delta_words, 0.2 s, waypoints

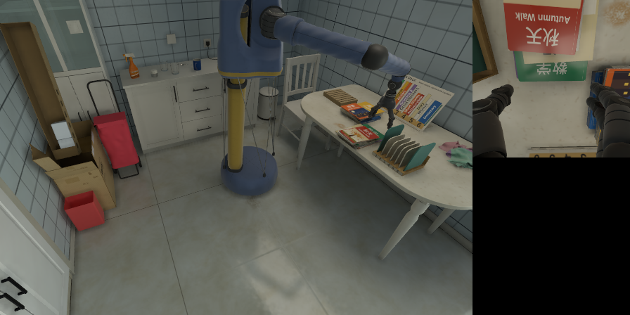R 1001 895 1478, 6 100 1, -31 1 95, 143, tips 0 -83 177, 15 83 179, -15 81 179. Base. Camera 1754, 1 64 77, 100 -1 0

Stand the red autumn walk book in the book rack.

R left 46 up 10 near 24 tipleft 1 open 10t500494500i500507500m500509500 B500500501
